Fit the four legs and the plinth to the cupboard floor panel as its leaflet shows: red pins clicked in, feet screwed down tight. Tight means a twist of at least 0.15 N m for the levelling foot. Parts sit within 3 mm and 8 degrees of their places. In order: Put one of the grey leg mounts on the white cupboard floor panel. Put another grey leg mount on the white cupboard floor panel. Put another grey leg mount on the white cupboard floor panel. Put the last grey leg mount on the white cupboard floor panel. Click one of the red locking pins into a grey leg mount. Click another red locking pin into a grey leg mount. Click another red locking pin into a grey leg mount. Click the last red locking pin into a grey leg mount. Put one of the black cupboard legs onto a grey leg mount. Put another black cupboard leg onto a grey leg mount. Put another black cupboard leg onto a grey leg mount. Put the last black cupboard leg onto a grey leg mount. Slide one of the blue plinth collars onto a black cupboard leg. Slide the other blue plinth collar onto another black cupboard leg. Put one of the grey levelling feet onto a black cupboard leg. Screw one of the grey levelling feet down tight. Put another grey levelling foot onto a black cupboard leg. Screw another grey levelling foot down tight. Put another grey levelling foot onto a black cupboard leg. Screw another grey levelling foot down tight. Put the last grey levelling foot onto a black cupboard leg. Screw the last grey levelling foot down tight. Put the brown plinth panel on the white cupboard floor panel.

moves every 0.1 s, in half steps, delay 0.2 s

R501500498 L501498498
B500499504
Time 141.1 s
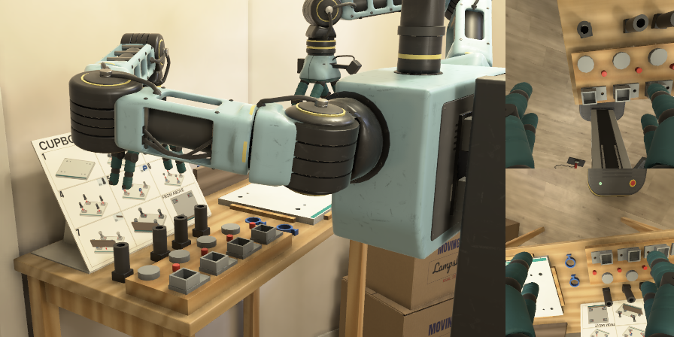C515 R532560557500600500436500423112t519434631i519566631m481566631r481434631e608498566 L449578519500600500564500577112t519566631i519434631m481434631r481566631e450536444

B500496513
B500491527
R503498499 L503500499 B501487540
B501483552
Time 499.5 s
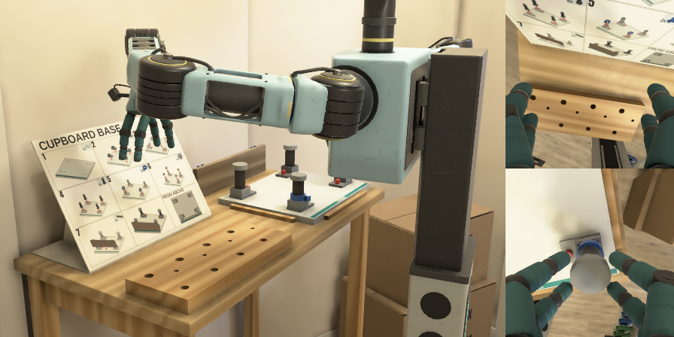C515 R567609683500600500566500575038t519473631i519527631m481527631r481473631e632536646 L441578567500600500541500591112t519566631i519434631m481434631r481566631e463535494

R501498498500410500500
R501498496500454500500e503504499
hold
hold
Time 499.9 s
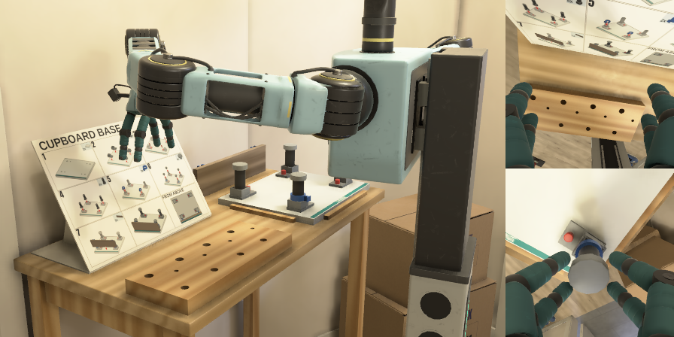C515 R567609683500600500495500600038t519473631i519527631m481527631r481473631e632536646 L441578567500600500541500591112t519566631i519434631m481434631r481566631e463535494

hold
Rt500505500i500496500m500495500r500505500
R501498498500502500500
R501498498500506500500t500505500r500505500
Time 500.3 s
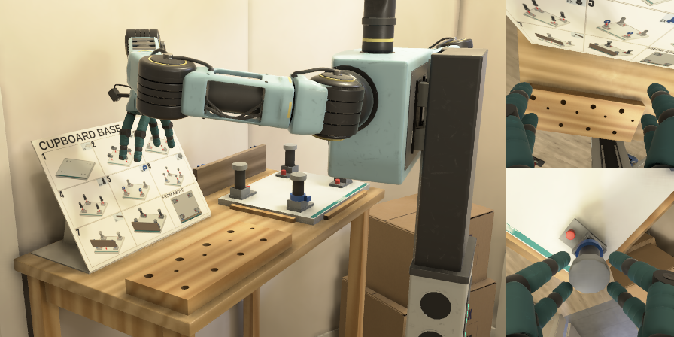C515 R567609683500600500489500599037t519473631i519527631m481527631r481473631e632537646 L441578567500600500541500591112t519566631i519434631m481434631r481566631e463535494

R501498498500516500500t500505500i500496500m500495500r500505500
R501500498500552500500t500505500i500496500m500496500r500505500
R501500498502592501500t500501500m500501500r500505500e497502503
R501500498502620501500t500503499m500496499r500504499
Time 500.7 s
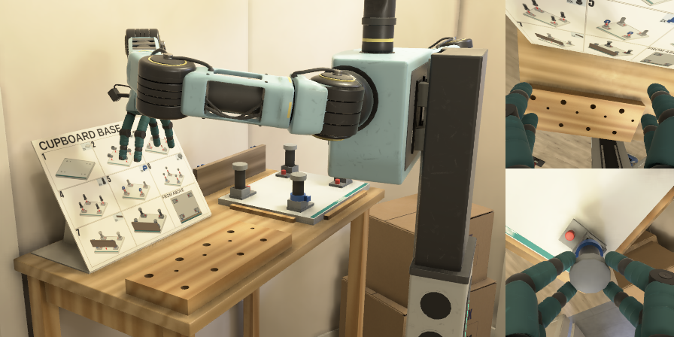C515 R567609683500600500496500600027t519479631i519523631m481522631r481479631e632536646 L441578567500600500541500591112t519566631i519434631m481434631r481566631e463535494

R501500498502630501500t500509497i500489497m500487496r500512496
R501500498500632500500t500514495i500481493m500478492r500520492e499502502
R501500498500634500500t500515494i500478491m500476490r500522490
R501498498500634500500m500478491e499504502
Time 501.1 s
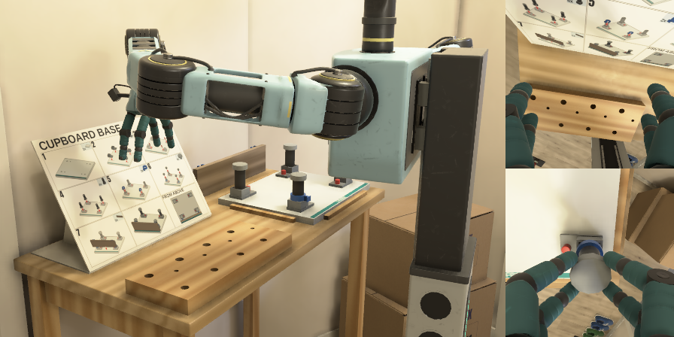C515 R567609683500600500562500579023t519481631i519521631m481521631r481481631e632536646 L441578567500600500541500591112t519566631i519434631m481434631r481566631e463535494

R501498496502634501500
R501498496502632501500t499513495e500506500
R501498496502632501500
R499498497500632500500
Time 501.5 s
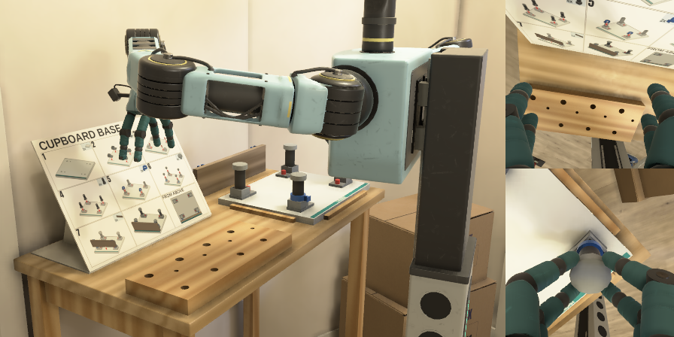C515 R567609683500600500600500508021t519482630i519520630m481520630r481482631e632536646 L441578567500600500541500591112t519566631i519434631m481434631r481566631e463535494

R499498497500632500500e502502501
R499498497500632500500
R501498498502634501500
R501498498502634501500e500502500
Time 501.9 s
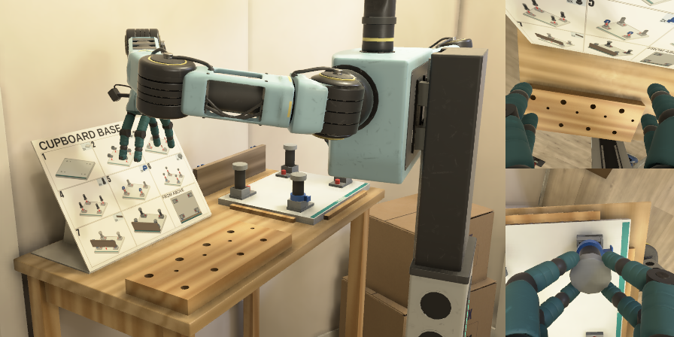C515 R567609683500600500575500434021t519482630i519520630m481520630r481482631e632537646 L441578567500600500541500591112t519566631i519434631m481434631r481566631e463535494

R501498498502634501500
R501500498500632500500
R501500498500628500500e499500502
R501498498500602500500
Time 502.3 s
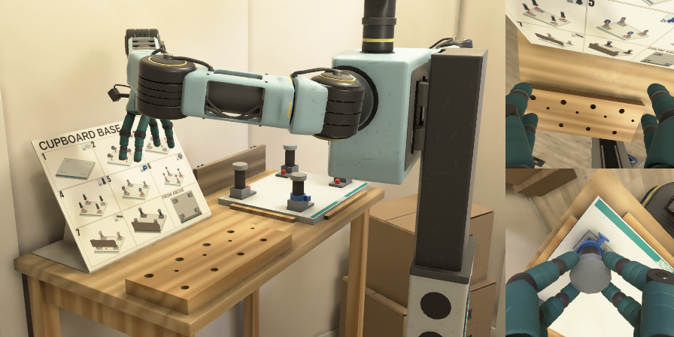C515 R567609683500600500503500400021t519482630i519520630m481520630r481482631e632537646 L441578567500600500541500591112t519566631i519434631m481434631r481566631e463535494

R501498498502572501500
R501498498502550501500
R501498498502542501500e503504499
R501498498500542500500
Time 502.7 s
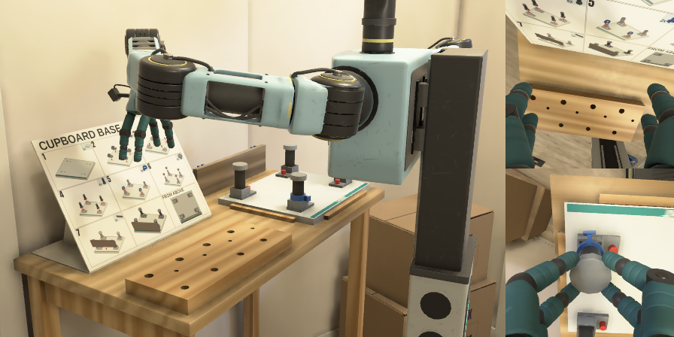C515 R567609683500600500447500416021t519482630i519520630m481520630r481482631e632537646 L441578567500600500541500591112t519566631i519434631m481434631r481566631e463535494

R501498498500542500500
R501498498500540500500
R501498498502540501500
R501498498502540501500
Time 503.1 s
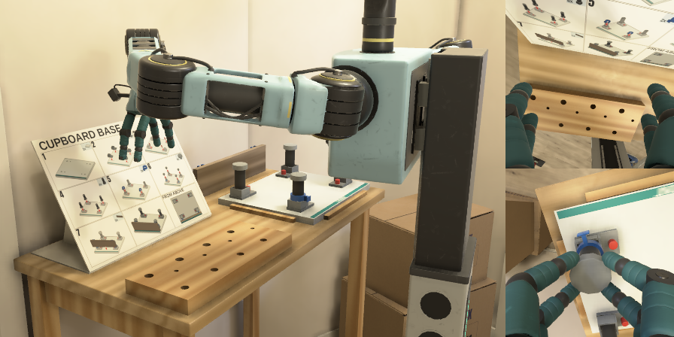C515 R567609683501600500427500432021t519482630i519520630m481520630r481482631e632537646 L441578567500600500541500591112t519566631i519434631m481434631r481566631e463535494

R501498496502542501500
R501498498500542500500e499508502
R501498498500542500500
R501498498500542500500
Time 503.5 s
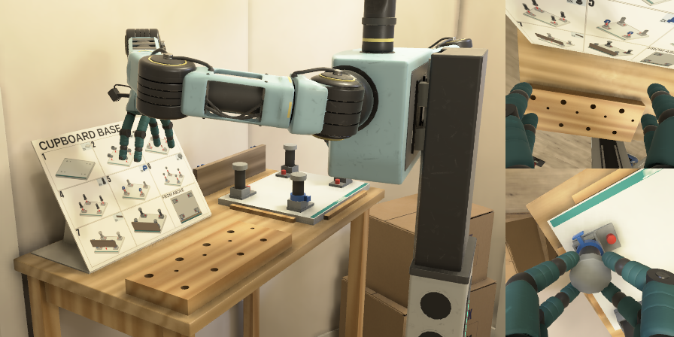C515 R567609683500600500412500452021t519482630i519520630m481520630r481482631e632536646 L441578567500600500541500591112t519566631i519434631m481434631r481566631e463535494

R501498498502542501500
R501498498502542501500
R501498498502540501500
R501498498500532500500
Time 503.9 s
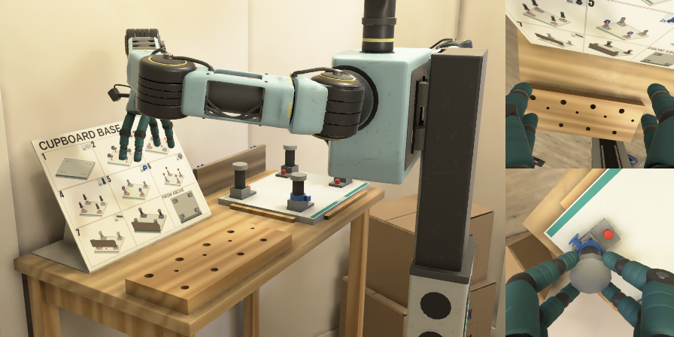C515 R567609683500600500403500476021t519482630i519520630m481520630r481482631e632537646 L441578567500600500541500591112t519566631i519434631m481434631r481566631e463535494

R501498498500524500500
R501498498500518500500
R501498498502516501500
R501498498500496500500
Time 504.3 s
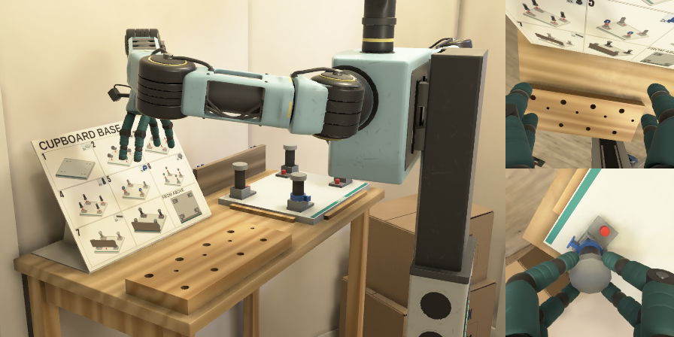C515 R567609683500600500400500494021t519482630i519519630m481520630r481482630e632537646 L441578567500600500541500591112t519566631i519434631m481434631r481566631e463535494

hold
hold
hold
hold
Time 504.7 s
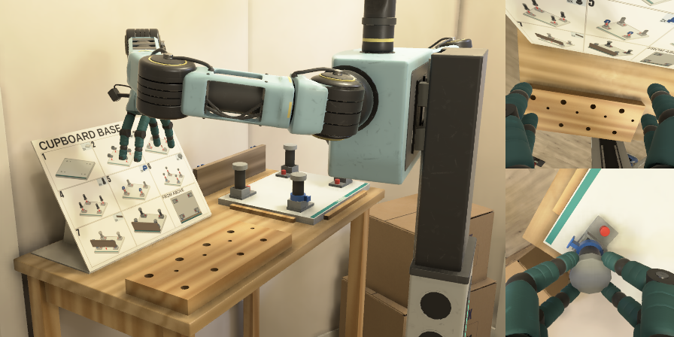C515 R567609683500600499400500493021t519482630i519519630m481519630r481482630e632537647 L441578567500600500541500591112t519566631i519434631m481434631r481566631e463535494

R501496496t500508498i500487496m500487496r500513496
Rt500501499i500498499m500498499r500502499
Rt500498500i500502500m500502500r500498500
R501496498t500496500i500504500m500504500r500496500
R501494498t500493500i500507500m500507500r500492500
R501488498t499492500i500508500m500508500r500491500
R499470497500498500500m500505500
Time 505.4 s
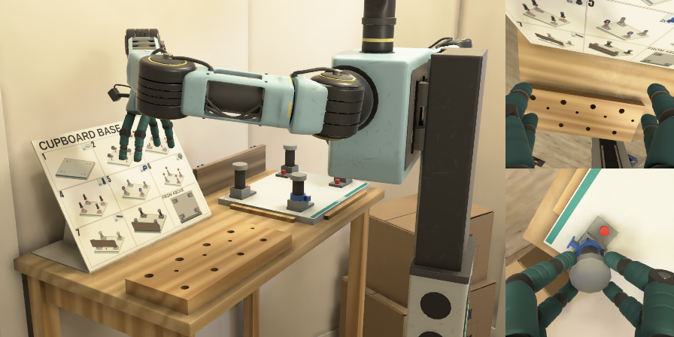C515 R567609683500600500400500493028t519479630i519523630m481523631r481479631e632537646 L441578567500600500541500591112t519566631i519434631m481434631r481566631e463535494

R493452497500490500500i500502500m500502500r500497500
R470436501500466500500
R444434506500440500500t500500501i500499501e464514542
R416446512500420500500
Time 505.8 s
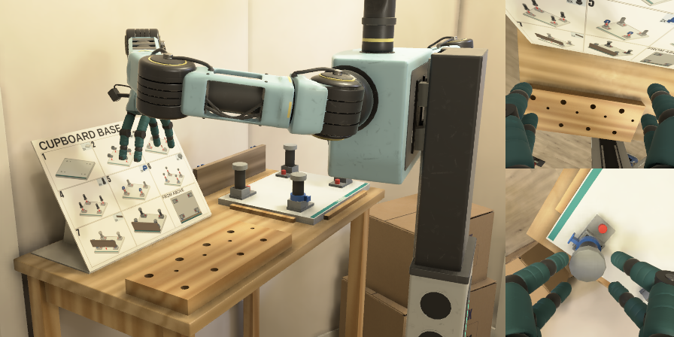C515 R566603683500600500401500490041t518472630i519529630m481528631r481472631e632536646 L441578567500600500541500591112t519566631i519434631m481434631r481566631e463535494

R397462516500414500500
R387478516500410500500
R385488515500410500500
R385494515502410501500
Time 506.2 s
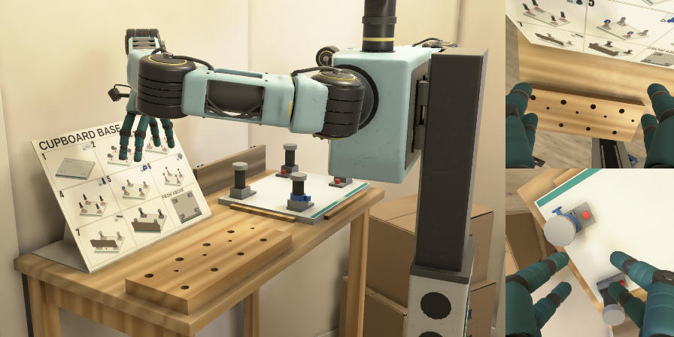C515 R552595686501600499416500446040t518472631i519528631m481528631r481472631e624538655 L441578567500600500541500591112t519566631i519434631m481434631r481566631e463535494

R385496515501410503500
R385496515501410503500
R385496515501410503500
R385498515502412501500
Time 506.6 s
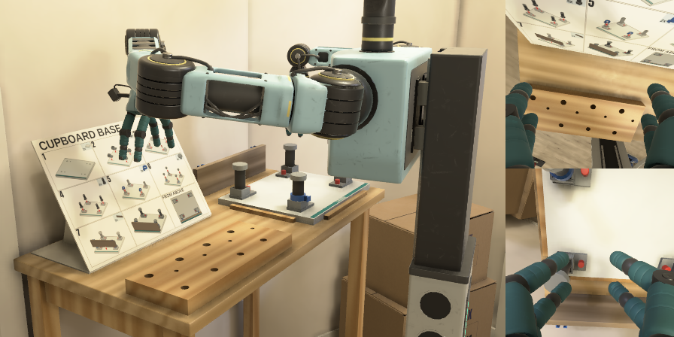C515 R531594689501600499457500410040t518472631i519528631m481528631r481472631e606541667 L441578567500600500541500591112t519566631i519434631m481434631r481566631e463535494

R385498515503412503500
R387498516503410503500
R387502516503410503500
R388510517504410501500
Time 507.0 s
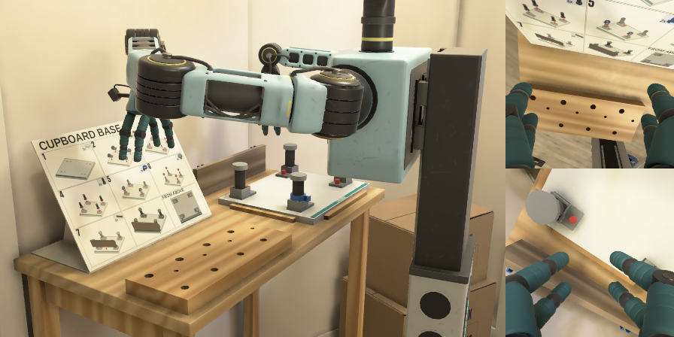C515 R510593692501600499510499401040t518472631i519528631m481528631r481472631e586545672 L441578567500600500541500591112t519566631i519434631m481434631r481566631e463535494

R391522516504412501500e381500482
R409538512503418503500e397504479
R432550510503428503500
R461554506503448503500
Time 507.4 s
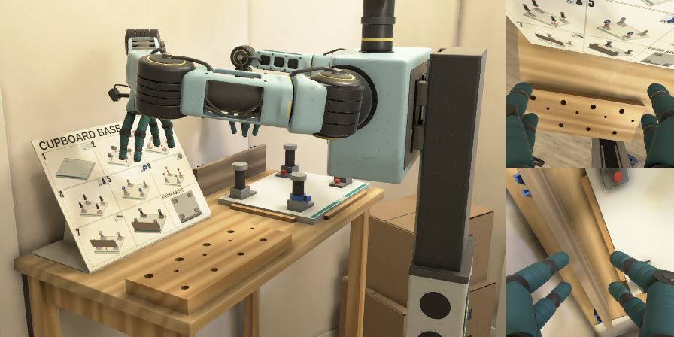C515 R491596695501600499561498421040t518472631i519528631m481528631r481472631e565547671 L441578567500600500541500591112t519566631i519434631m481434631r481566631e463535494

R481550504503466503500
R496534500
hold
R503504499
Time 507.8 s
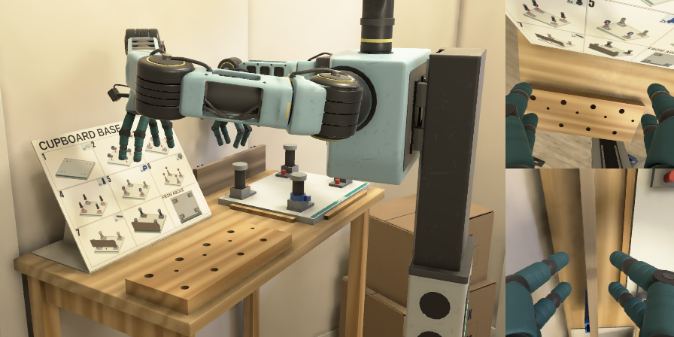C515 R483605697500600499582499443040t518472631i519528631m481528631r481472631e555549668 L441578567500600500541500591112t519566631i519434631m481434631r481566631e463535494

hold
hold
hold
hold
R503498497
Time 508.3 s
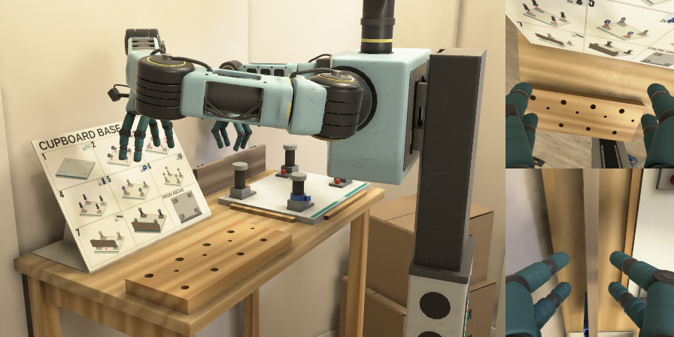C515 R483607697500600500583500444040t518472631i519528631m481528631r481472631e555550668 L441578567500600500541500591112t519566631i519434631m481434631r481566631e463535494

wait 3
R502502494501498498500t500505500i500495500m500496500r500505500
R502506494
R503510493m500495500
R502512494t500503499i500495499m500496499r500504499
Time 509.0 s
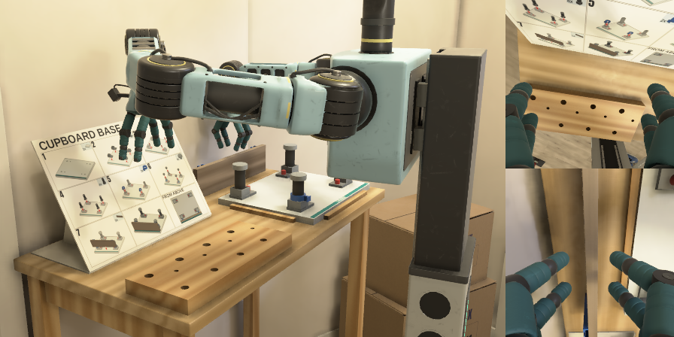C515 R483607697500600500583500444039t518472631i519527631m481528631r481472631e555550668 L441578567500600500541500591112t519566631i519434631m481434631r481566631e463535494

R502516494500498500500t500501500i500499500m500498500r500501500
R502522494
R502532494
R502542494
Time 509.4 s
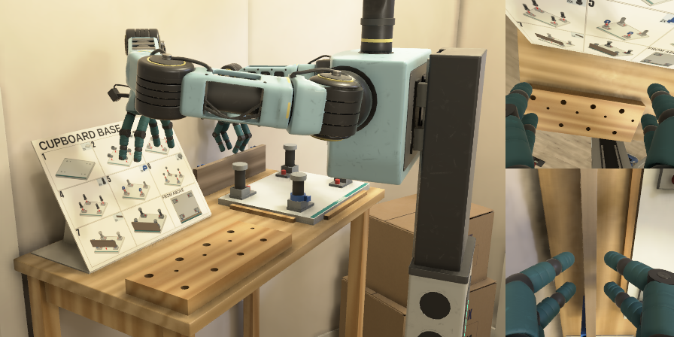C515 R483609696501600500583500445028t518477631i519522631m481523630r481477631e555551668 L441578567500600500541500591112t519566631i519434631m481434631r481566631e463535494

R501540496
R501532496
R501518496
hold
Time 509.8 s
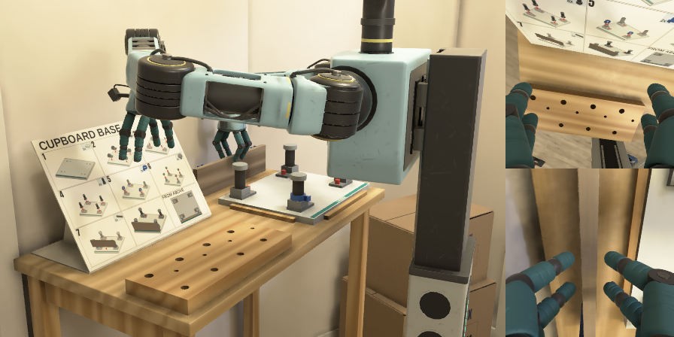C515 R483616696501600500584499445029t518477631i519523631m481523631r481477631e554553667 L441578567500600500541500591112t519566631i519434631m481434631r481566631e463535494

hold
hold
Rt500506500i500495500m500496500r500504500
hold
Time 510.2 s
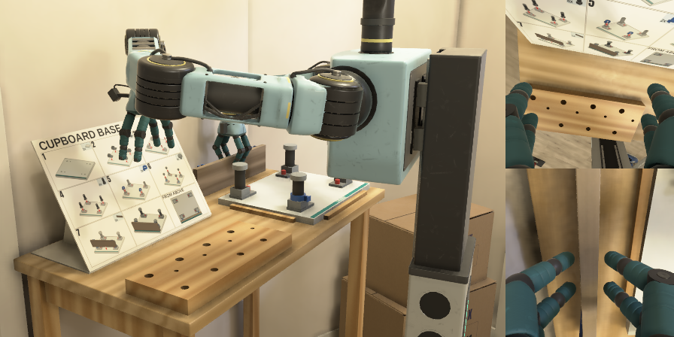C515 R483619696501600500584500445029t518477631i519523631m481523631r481477631e554554667 L441578567500600500541500591112t519566631i519434631m481434631r481566631e463535494

Rt500506500i500495500m500496500r500504500
Rt500506500i500495500m500496500r500504500
Rt500506500i500495500m500496500r500504500
Rt500504500i500495500m500496500r500504500
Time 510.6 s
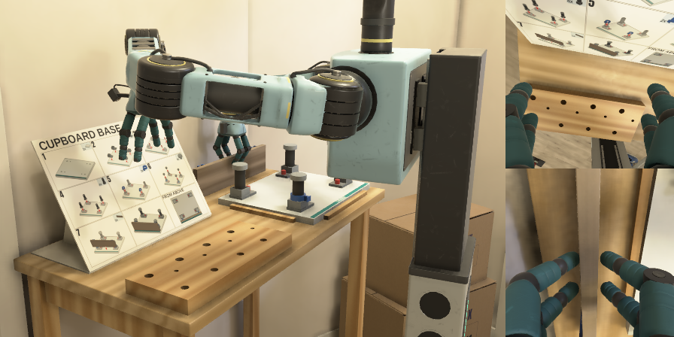C515 R483619696501600500584500445018t518483631i519518631m481519631r481480631e554554667 L441578567500600500541500591112t519566631i519434631m481434631r481566631e463535494

Rt500500499i500499500m500496500r500504500
Rt500499499m500496500r500504500
Rm500496500r500504500
Rt500506498i500492497m500495498r500506498
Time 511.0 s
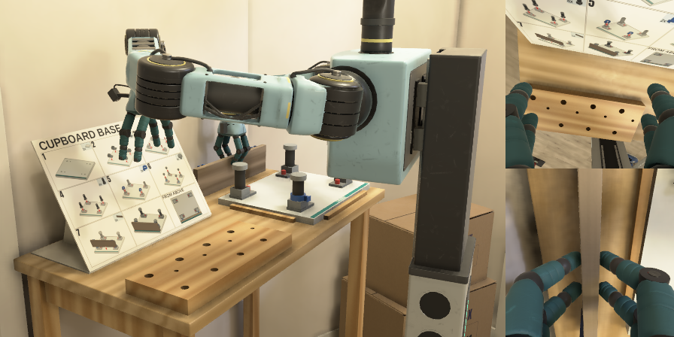C515 R483619696501600500584500445014t518485632i519515632m481515631r481485631e554554667 L441578567500600500541500591112t519566631i519434631m481434631r481566631e463535494

Rt500516494i500478490m500481491r500519491
Rt500523488i500467480m500469481r500531481
R503494499t500525486i500464477m500466478r500534478
R503478499t500524487
R501456498
R501432496t500523488
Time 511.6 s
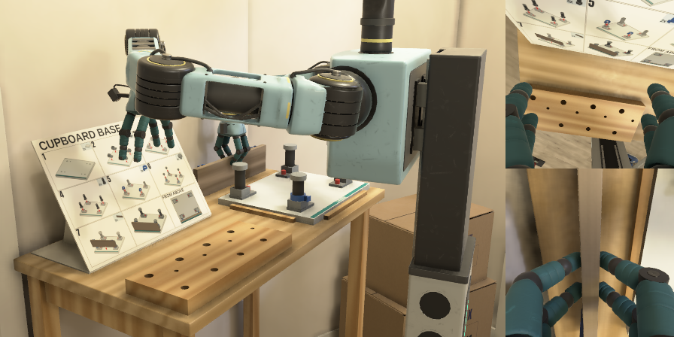C515 R483619696501600500584500445009t518488630i519513631m481513630r481487630e554554667 L441578567500600500541500591112t519566631i519434631m481434631r481566631e463535494

R502416494
R502408494
R501404496
R501406496
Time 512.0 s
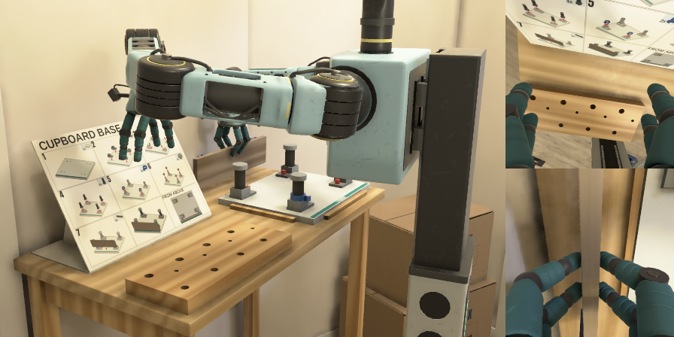C515 R483610696500600500584500445009t518488630i519513631m481513630r481487630e555551668 L441578567500600500541500591112t519566631i519434631m481434631r481566631e463535494

R501410496
R501420496
R501432496
R501456496
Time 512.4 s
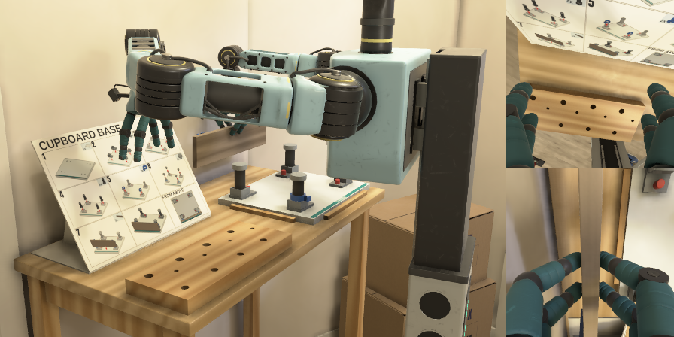C515 R483594696500600500584500445009t518488630i519513631m481513630r481487630e555545668 L441578567500600500541500591112t519566631i519434631m481434631r481566631e463535494

hold
hold
hold
hold
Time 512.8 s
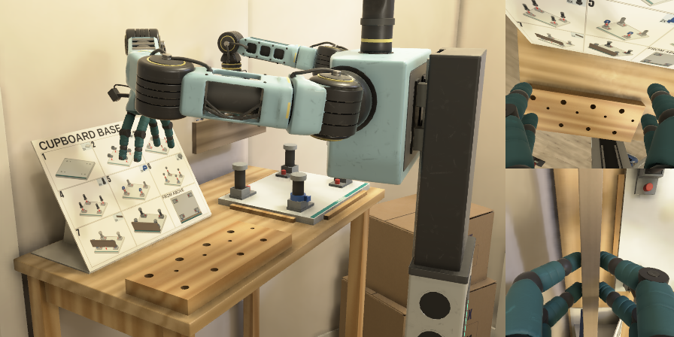C515 R483585696500600500584500445009t518488630i519513631m481513630r481487630e554542668 L441578567500600500541500591112t519566631i519434631m481434631r481566631e463535494

hold
hold
R502494494
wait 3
B499500500
B492501500
R502496494 B479504500
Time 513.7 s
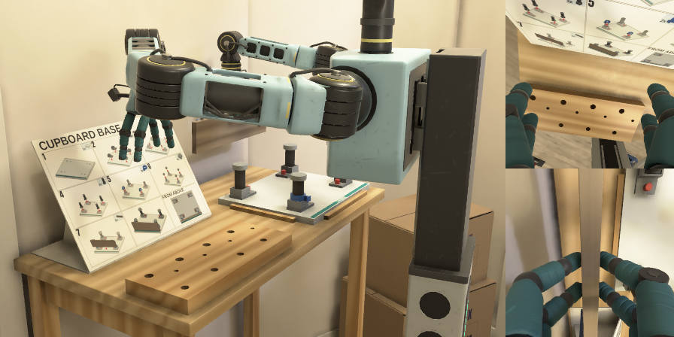C515 R483585696501600500584500445009t518488630i519513631m481513630r481487630e554542668 L441578567500600500541500591112t519566631i519434631m481434631r481566631e463535494

B464507500
B452509500
B444510500
B441511500
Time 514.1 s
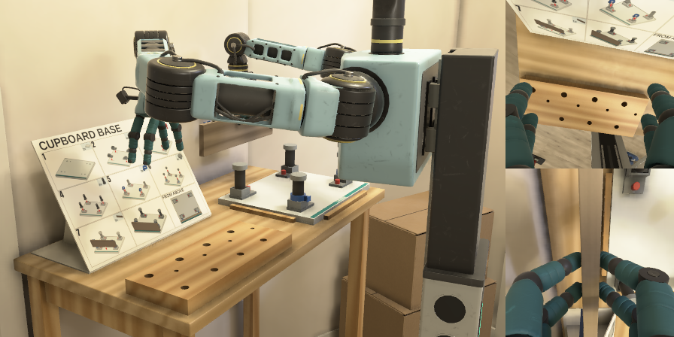C515 R491586690501600500584499445009t518488630i519513631m481513630r481487630e561542663 L449579562500600499541500591112t519566631i519434631m481434631r481566631e469535489

B442511500
B448510500
B459507500
B472505500
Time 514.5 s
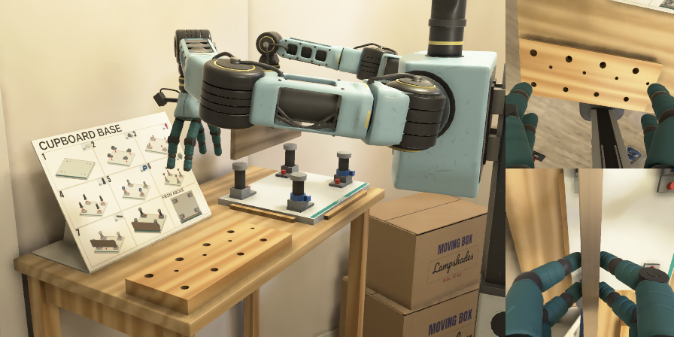C515 R513585675500600500584500445009t518488630i519513631m481513630r481487630e581542649 L471578546500600500541500591112t519566631i519434631m481434631r481566631e489535475

hold
hold
hold
hold
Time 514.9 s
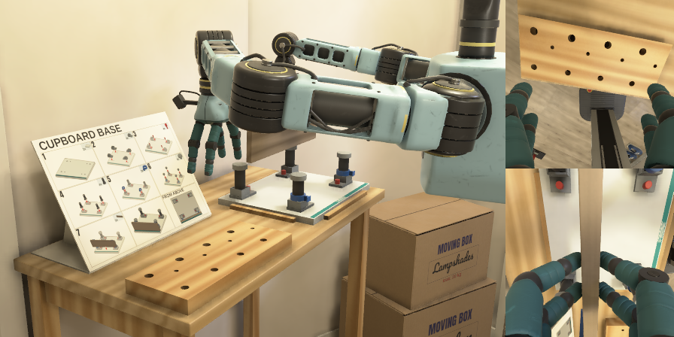C515 R522585669500600500584500445009t518488630i519513631m481513630r481487630e591542642 L479578541500600500541500591112t519566631i519434631m481434631r481566631e500535469

hold
hold
hold
hold
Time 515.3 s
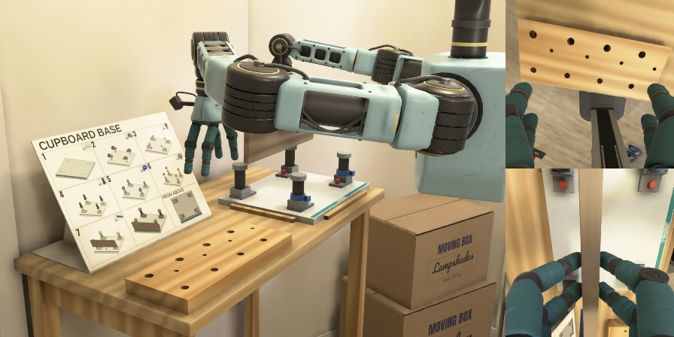C515 R520585670501600500584500445009t518488630i519513631m481513630r481487630e591542642 L478578542500600500541500591112t519566631i519434631m481434631r481566631e500535468

Rt500522489m500466478
hold
hold
hold
